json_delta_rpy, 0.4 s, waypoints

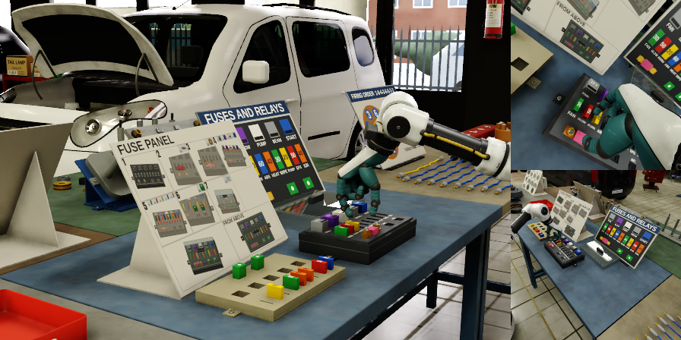R 486 -520 96, -15 9 -98, 86 -48 -18, 24, tips 15 19 124, 15 74 125, 6 43 74, -10 40 66, -21 39 60. Base. Camera 590 918 457, 8 -98 -19, -100 -8 1

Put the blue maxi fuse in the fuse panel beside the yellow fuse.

{"arm": {"position": {"x": 67.2, "y": 147.3, "z": -14.4}, "rotation": {"roll": -4.9, "pitch": -9.1, "yaw": 0.8}, "grip": 0.26, "thumb": {"thumb_x": 0.0, "thumb_y": 0.1, "thumb_z": 0.0}, "index": {"index_x": -0.2, "index_y": 0.8, "index_z": 0.8}, "middle": {"middle_x": -0.2, "middle_y": -0.1, "middle_z": -0.8}, "ring": {"ring_x": 0.0, "ring_y": 0.0, "ring_z": -0.3}, "little": {"little_x": 0.7, "little_y": 0.1, "little_z": -0.5}}, "base": {"forward": 0.1, "left": 0.0, "turn_left": 0.0}}
